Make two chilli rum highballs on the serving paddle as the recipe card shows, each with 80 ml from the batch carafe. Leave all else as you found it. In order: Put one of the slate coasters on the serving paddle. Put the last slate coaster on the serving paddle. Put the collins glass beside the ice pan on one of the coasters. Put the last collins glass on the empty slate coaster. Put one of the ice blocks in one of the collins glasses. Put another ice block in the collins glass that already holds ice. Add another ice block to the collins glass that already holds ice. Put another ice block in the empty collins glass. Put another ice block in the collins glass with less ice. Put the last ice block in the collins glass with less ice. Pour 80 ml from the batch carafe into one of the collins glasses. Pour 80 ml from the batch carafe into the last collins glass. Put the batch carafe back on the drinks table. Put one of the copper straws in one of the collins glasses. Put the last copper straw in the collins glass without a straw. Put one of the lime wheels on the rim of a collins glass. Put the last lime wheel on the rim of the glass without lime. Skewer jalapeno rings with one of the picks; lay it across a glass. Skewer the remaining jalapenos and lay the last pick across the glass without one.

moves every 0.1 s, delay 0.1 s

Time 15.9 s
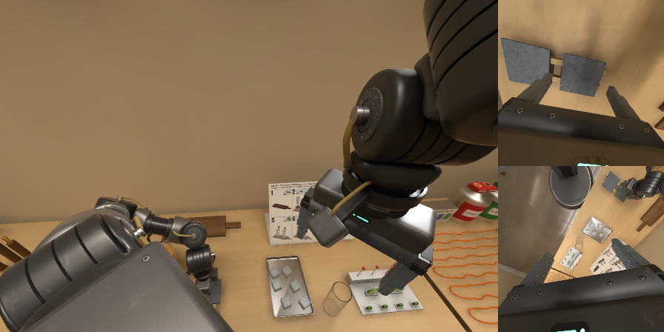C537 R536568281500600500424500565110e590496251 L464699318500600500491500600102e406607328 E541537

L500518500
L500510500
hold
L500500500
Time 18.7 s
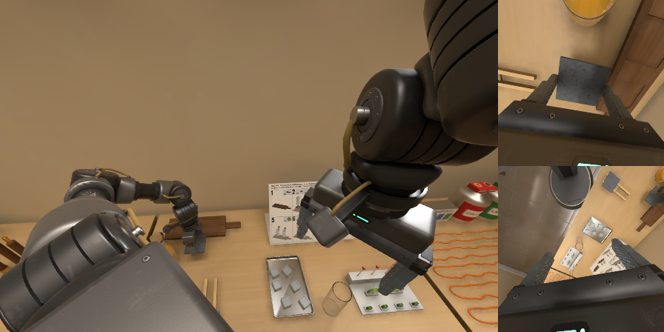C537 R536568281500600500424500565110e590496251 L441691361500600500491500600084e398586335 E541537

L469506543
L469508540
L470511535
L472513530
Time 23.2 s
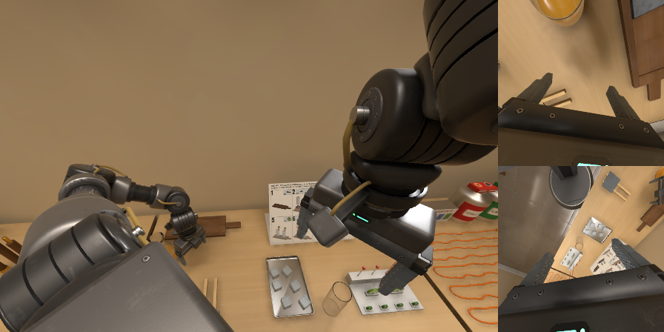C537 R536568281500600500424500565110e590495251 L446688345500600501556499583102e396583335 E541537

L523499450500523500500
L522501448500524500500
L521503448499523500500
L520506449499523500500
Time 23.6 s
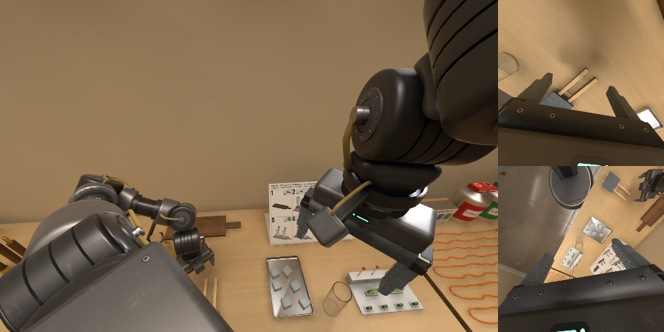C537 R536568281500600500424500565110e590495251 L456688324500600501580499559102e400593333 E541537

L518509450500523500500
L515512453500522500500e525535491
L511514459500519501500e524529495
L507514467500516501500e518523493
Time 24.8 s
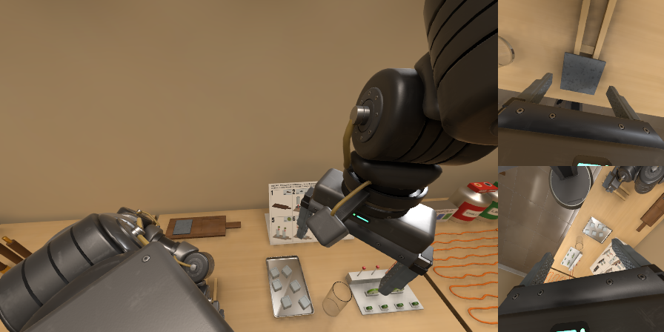C537 R536568281500600500424500565110e590495251 L466697291500600501600500509102e414616326 E541537

hold
L500510500
L501521501
L500523501
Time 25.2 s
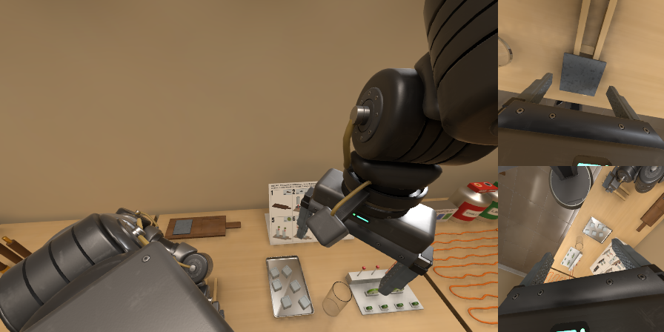C537 R536568281500600500424500565110e590495251 L466700291500600500600500509102e413616325 E541537

L500517501
L500510500
hold
hold
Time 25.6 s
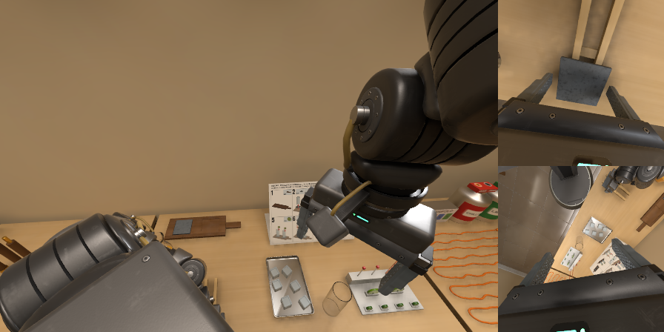C537 R536568281500600500424500565110e590495251 L466707291500600500600500509102e411617321 E541537

L500499500500500500475
L500500500
hold
hold
hold
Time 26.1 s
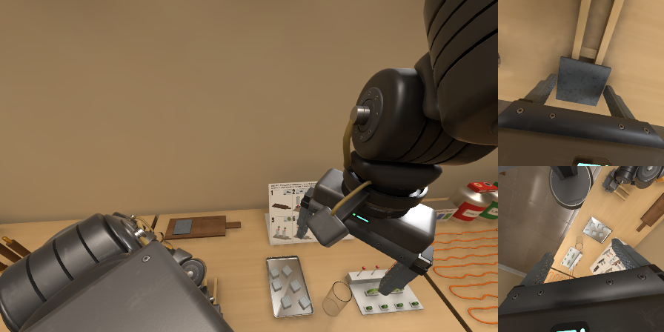C537 R536568281500600500424500565110e590495251 L466707291500600500600500509084e410617321 E541537

hold
hold
L500500500500500500490
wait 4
L500488499
L500477502500499500500
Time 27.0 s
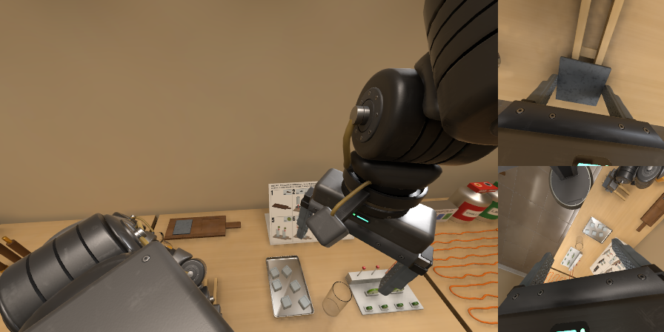C537 R536568281500600500424500565110e590495251 L466706291500600500600500509084e410617321 E541537

L500478512500496500500
L499487524500493500500
L498493539500486500500
L496496549500480500500
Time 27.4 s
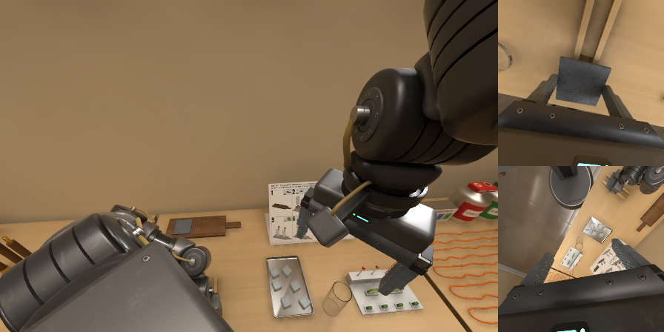C537 R536568281500600500424500565110e590495251 L466699298500600500599500517084e411614326 E541537

L494497556500475500500
L493496556500473500500
L492496557500472500500
L492496555500473500500
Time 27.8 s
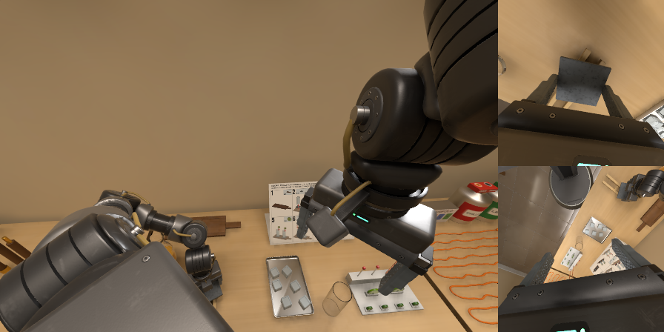C537 R536568281500600500424500565110e590495251 L463698320500600500586500551084e407604332 E541537

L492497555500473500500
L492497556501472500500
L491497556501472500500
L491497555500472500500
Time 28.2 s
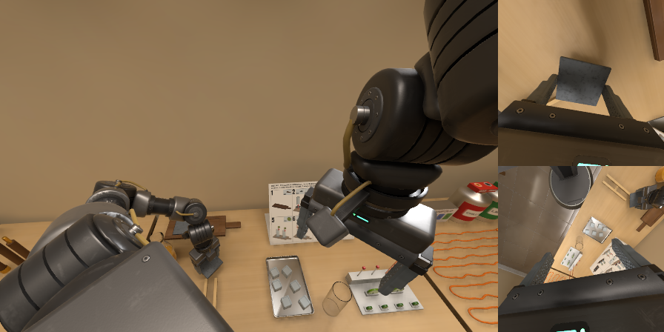C537 R536568281500600500424500565110e590495251 L459697344500600500559500580084e406597335 E541537

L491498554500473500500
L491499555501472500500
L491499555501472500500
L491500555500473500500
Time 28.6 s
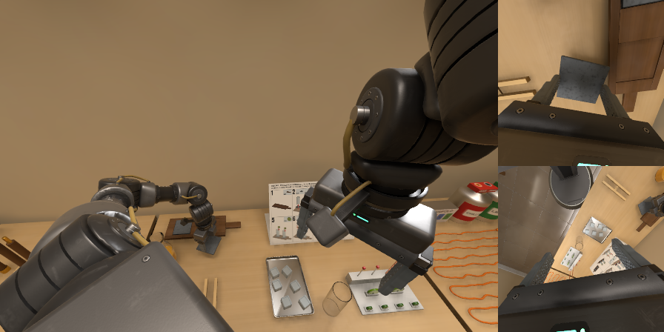C537 R536568281500600500424500565110e590495251 L455696366500600500523500597074e409596338 E541537

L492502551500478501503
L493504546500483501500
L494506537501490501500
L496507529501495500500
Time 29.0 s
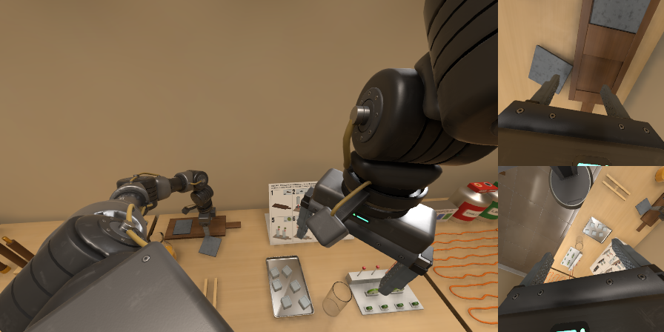C537 R536568281500600500424500565110e590495251 L451697387500600499493501600077e419599343 E541537

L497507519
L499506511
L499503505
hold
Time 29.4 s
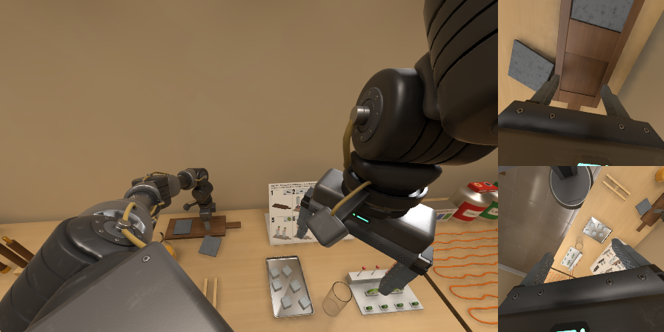C537 R536568281500600500424500565110e590495251 L450700394501600500491500600077e428600346 E541537

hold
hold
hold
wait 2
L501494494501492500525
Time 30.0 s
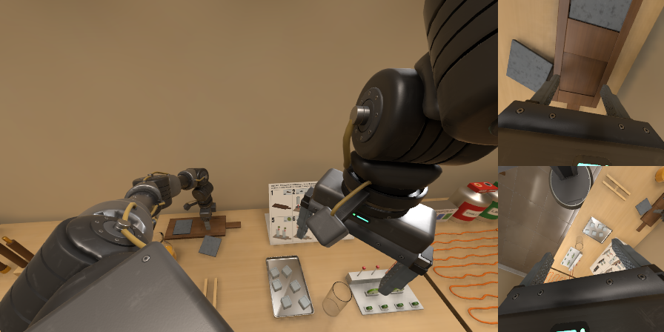C537 R536568281500600500424500565110e590495251 L450700395500600500491500600077e429600346 E541537

L501488487502483500500
L502486481503477499500
L502488477503474498500
L503491475503473498500
